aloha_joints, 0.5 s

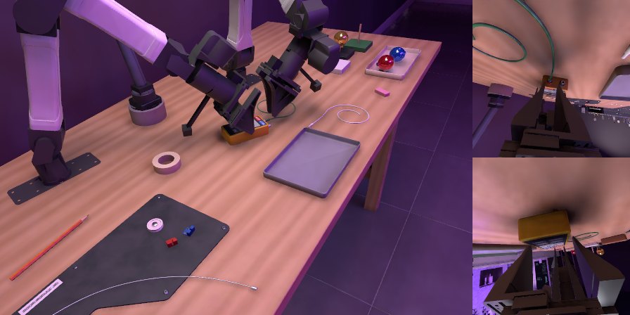R joints 60 16 117 1 83 -7, 278 104 33, 25 68 -69, -94 35 0, 75. L joints 6 8 119 66 50 -110, 301 196 38, -25 -61 -75, 93 -37 0, 22. Camera 837 -436 499, -60 54 -59, 71 70 -7
[0.112, 0.142, 2.074, 1.156, 0.878, -1.918, 0.30, 1.042, 0.288, 2.038, 0.015, 1.448, -0.115, 1.00]

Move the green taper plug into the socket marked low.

[0.135, 0.158, 2.141, 1.057, 0.875, -1.879, 0.30, 1.042, 0.332, 2.043, -0.041, 1.447, -0.110, 0.92]
